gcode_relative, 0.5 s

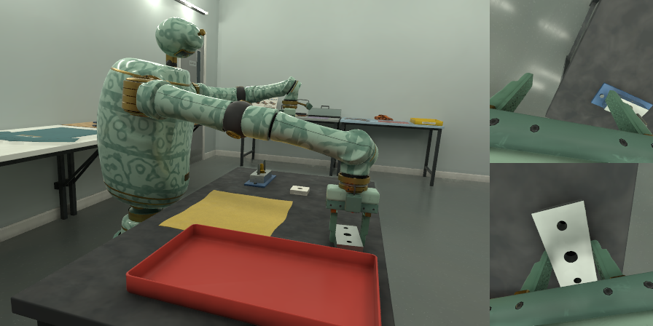R 654 -430 20, -1 -2 -100, 100 -9 -1, 56. L 518 325 162, 0 0 -100, 0 -100 0, 110. Base. Camera 483 -1226 347, -9 98 -20, 99 10 4

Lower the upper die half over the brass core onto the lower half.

T1 G91 G1 X-9.5 Y22.7 Z65.2 A0.0 B0.0 C0.0 S45.9
